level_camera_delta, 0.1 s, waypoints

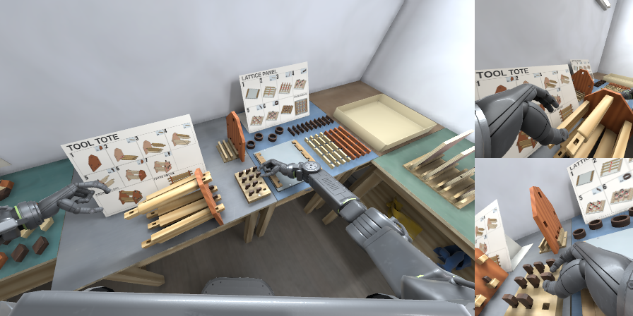R 103 619 422, -87 41 -27, -28 5 96, 9, tips 13 24 104, 13 54 105, 6 37 62, -8 34 55, -18 33 50. L -376 444 211, 74 66 12, 3 15 -99, 39, tips 13 -13 104, 20 -65 106, 5 -65 105, -8 -34 55, -18 -33 50. Base. Camera 670, 0 78 63, 100 0 0

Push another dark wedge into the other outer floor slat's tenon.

R494503497500500500501t500500500i500500500m500499499r500500500l500500500 L500500500500500500501t500500500i500500500m501499500r500500500l500500500 B500500500
